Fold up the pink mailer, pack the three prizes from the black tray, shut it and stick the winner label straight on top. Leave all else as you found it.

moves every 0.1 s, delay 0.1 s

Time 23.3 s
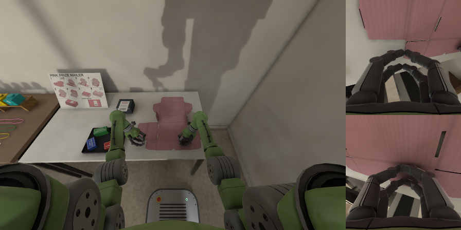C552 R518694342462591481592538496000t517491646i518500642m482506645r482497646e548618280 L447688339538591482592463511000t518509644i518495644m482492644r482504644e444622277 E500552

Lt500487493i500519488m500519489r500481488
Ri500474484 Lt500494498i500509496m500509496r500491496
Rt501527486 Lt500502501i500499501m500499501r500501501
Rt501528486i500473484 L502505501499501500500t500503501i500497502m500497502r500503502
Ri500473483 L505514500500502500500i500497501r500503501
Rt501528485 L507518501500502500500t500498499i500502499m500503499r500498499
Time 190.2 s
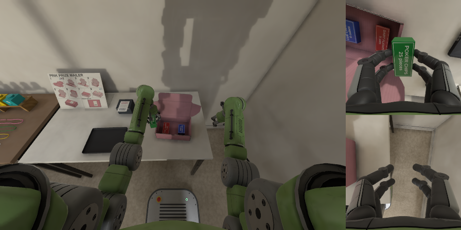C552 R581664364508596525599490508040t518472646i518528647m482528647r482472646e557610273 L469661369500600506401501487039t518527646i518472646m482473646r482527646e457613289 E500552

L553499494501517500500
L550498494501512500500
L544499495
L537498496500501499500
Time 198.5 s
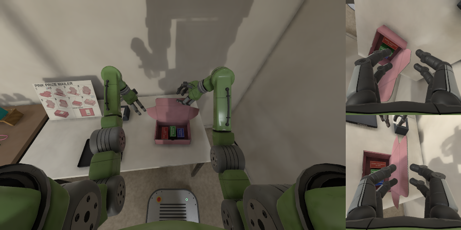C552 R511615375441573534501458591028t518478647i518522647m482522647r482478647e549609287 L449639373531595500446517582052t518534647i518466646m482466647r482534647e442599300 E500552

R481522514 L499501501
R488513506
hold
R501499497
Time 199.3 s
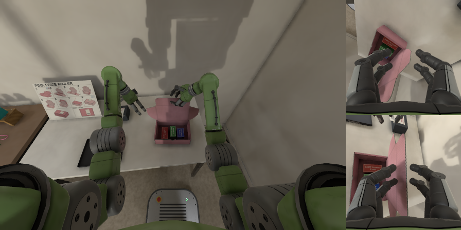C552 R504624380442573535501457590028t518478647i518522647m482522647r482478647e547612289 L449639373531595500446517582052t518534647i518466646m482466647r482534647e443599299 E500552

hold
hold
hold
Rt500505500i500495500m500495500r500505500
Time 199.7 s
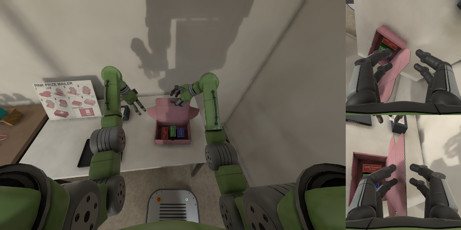C552 R504624380442573535501458591028t518478647i518522647m482522647r482478647e547612289 L449639373531595500446518582052t518534647i518466646m482466647r482534646e443599299 E500552

hold
Rt500505500i500495500m500495500r500505500
Rt500505500i500495500m500495500r500505500
Rt500505500i500495500m500495500r500505500
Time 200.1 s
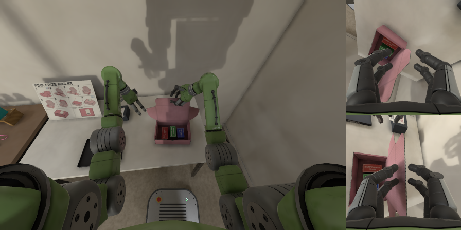C552 R504624380442573535501457591019t518483647i518518647m482518647r482482647e547612289 L449639373531595500446518582052t518534647i518466646m482466647r482534647e443599299 E500552

Rt500505500i500495500m500495500r500505500
Rt500505500i500495500m500495500r500505500
Rt500505500i500495500m500495500r500505500
Rt500505500i500495500m500495500r500505500
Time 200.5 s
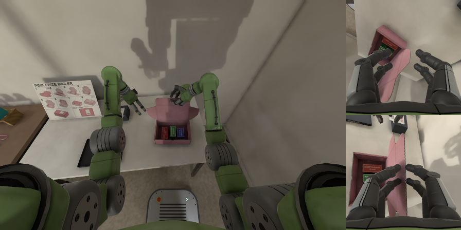C552 R504624380442573535501457591007t518489647i518512647m482512647r482488647e547612289 L449639373531595500446518582052t518534647i518466646m482466647r482534647e443599299 E500552

Rt500505500i500495500m500495500r500506500
R500500493502500500500t500502500i500497500m500499500r500502500
R500501481506500500500t500503498i500493496m500493496r500508496
R500503470511500500500t500509494i500484491m500484491r500517491
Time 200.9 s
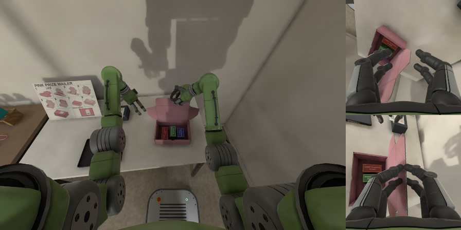C552 R504624379442573536501456590000t518494647i518509648m482509647r482491648e547613288 L449639373531595500446518582052t518534647i518466646m482466647r482534647e443599299 E500552

R499506465516500500500t500515491i500475485m500476486r500525485
R500509465521500500500t500512493i500478488m500479489r500522488
R500512469525500500500t500504498i500488494m500489495r500512494
R500514474527499499500t500498501i500497499m500497499r500505498
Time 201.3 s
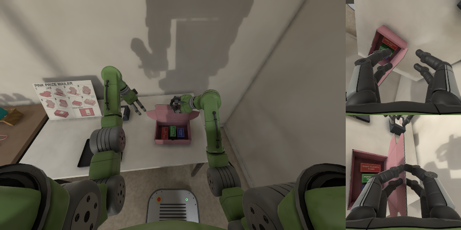C552 R503626367442562552502437578000t518497644i518508646m482507645r482492646e548625267 L449639373531595500446518582052t518534647i518466646m482466647r482534646e443599299 E500552

R499517479528499499500t500498501
R499520484528500499500r500505498
R499524487527500499500t500502499i500490496m500491497r500509497
R499528492525500499500t500509495i500478489m500480490r500517491
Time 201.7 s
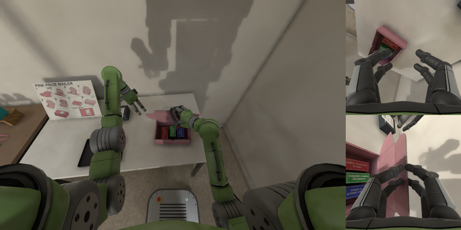C552 R503631359442536573501411546001t518495645i518512648m482510647r482492646e551636242 L449639374531595500446517582052t518534647i518466646m482466647r482534647e442599300 E500552

R499532496522500499500t500514492i500469483m500472484r500524487
R500533501518500499500i500470484m500472485
R501530506516501499500t500504498i500483493m500482492r500513494
R501527509512501499500t500498501i500494498m500492497r500503499
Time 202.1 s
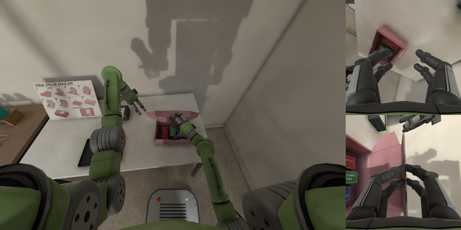C552 R503640356441510580501401513000t518498643i518508645m482509646r482496645e554641231 L449639374531595500446517582052t518534647i518466646m482466647r482534647e443599301 E500552

R502523509509501499500t500496501i500497499m500494498r500501500
R501519509506500500500t500503498i500488494m500485494r500510495
R501516509505500500500t500511494i500479489m500475488r500519489
R501512507503501500500t500514493i500476486m500472485r500522486
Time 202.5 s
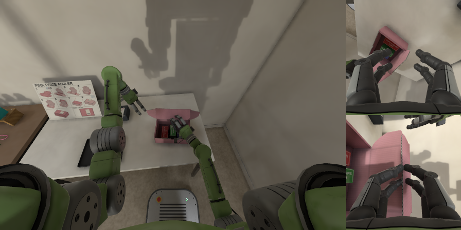C552 R503648360442498581500400497000t518495644i518507646m482511647r482495646e553646233 L449639374531595500446517582052t518534647i518466646m482466647r482534646e443599300 E500552

Ri500477487
hold
hold
R502501501493501501500t500508496i500483491m500476488r500517490 Lt500505500i500495500m500494500r500505500
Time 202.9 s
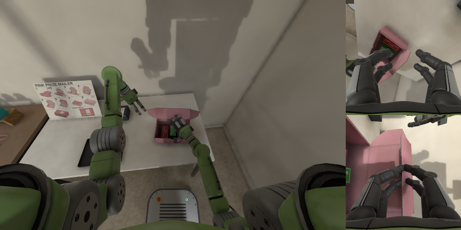C552 R503650362443494582500400493000t518496644i518506645m482511647r482495646e553647235 L449639374531595500446517582052t518534647i518466646m482466647r482534646e443599300 E500552

R503494502488501501500t500487502i500506499m500499497r500494499 Lt500511500i500489500m500489500r500511500
R505488499485497501500t500464503i500533502m500526500r500467501 Lt500513500i500487500m500487500r500513500
R508484494483494502500t500459502i500537503m500532501r500459501
R516479488481494502500t500469500i500536501m500537499r500464501
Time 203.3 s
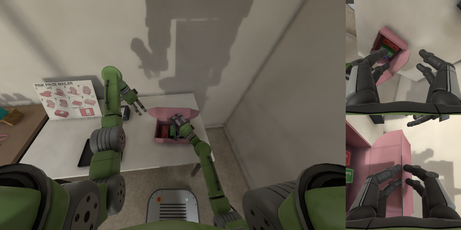C552 R504647362441504581500400505015t518482646i518513645m482516646r482487646e553645235 L449639374531595500446518582070t518543647i518457647m482457647r482543647e443599300 E500552

R520475483482494499500m500527496r500481499 L501498499
R514473488486491485500m500511498 L504495500
R505472497491487470500t500499500i500503500m500499500r500498500 L507491502
R502472503493485463500 L509489504
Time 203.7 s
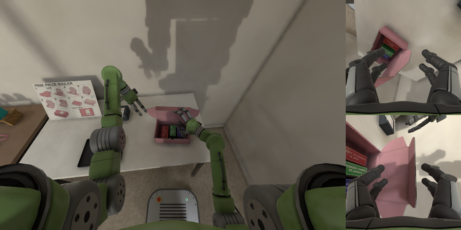C552 R509638356435528570491405529080t518452646i518548647m482553645r482453646e551641238 L450638374531595500446518582079t518547647i518453647m482453647r482547647e443598300 E500552

R502472504493485461500 L509488505500501499500
R503472504494484461500t500501500i500499500 L510487506
R503473504495481463500 L512485506500501499500
R507477507498476467500 L515484504500501499500
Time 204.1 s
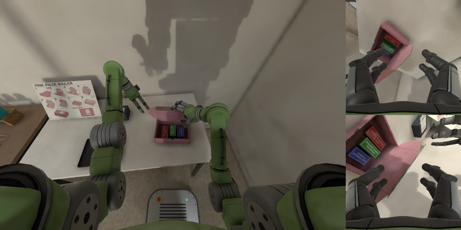C552 R511628357449568552436429530080t518452646i518548647m482548646r482452647e549632263 L454633376532595500447518583079t518547647i518453647m482453647r482547647e444594302 E500552

R513485512500471472500 L516485504501502498500
R520495517501465479500 L517488503
R525502521501461486500 L517493501500501499500
R527505523502460490500 L516495500
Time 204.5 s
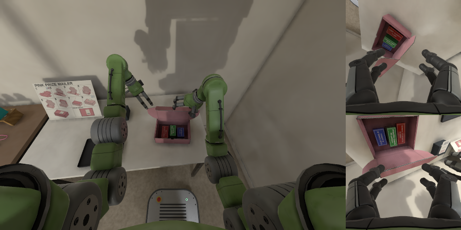C552 R517622362463587533407463495079t518452646i518548647m482548646r482452647e547617282 L461628378534594500449519584079t518547647i518453647m482453647r482547647e447590305 E500552

R527506523502461492500e506489520 L514497499e505495501
R525506522502463493500e506492517 L513498498e505496500
R522505520501465493500 L511499498500501499500
R517504516500472494500 L510499498
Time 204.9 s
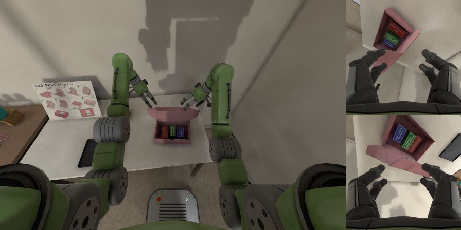C552 R528626371461591513423476441079t518452646i518548647m482548646r482452647e551608296 L467627378534594499449519584079t518547647i518453647m482453647r482547647e449589304 E500552

R512502511501480495500 L509498498
R507502504501489497500 L506499498
hold
hold
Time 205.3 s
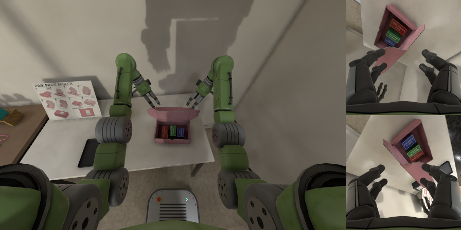C552 R534628376465594501444480419079t518452646i518548647m482548646r482452647e553599304 L471627378534594499450520584079t518547647i518453647m482453647r482547647e451589304 E500552

hold
R499499499
hold
L499500499
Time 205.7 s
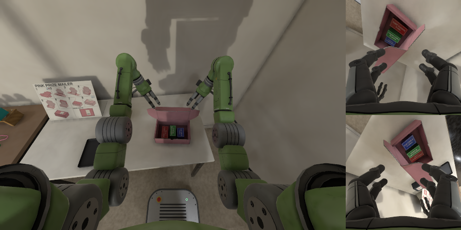C552 R534627376465594501444480419079t518452646i518548647m482548646r482452647e553599305 L471627378535594499450519584079t518547647i518453647m482453647r482547647e451589304 E500552

L499500499
hold
hold
R498506493500499494500 L500506494501501505500
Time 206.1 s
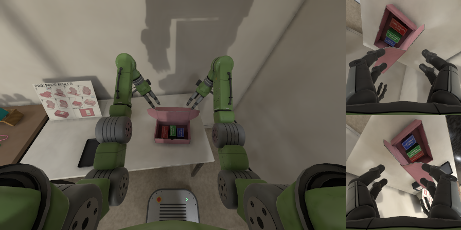C552 R534627376465594501444480419079t518452646i518548647m482548646r482452647e553599304 L470627378535594499450520584079t518547647i518453647m482453647r482547647e450589304 E500552

R497514488500499489500 L499515491501502510500
R498521491500499492500e492512492 L499522494501502508500e506509498
R499525497 L500525498
R500528499500500499500e499514496 L500527499500500501500
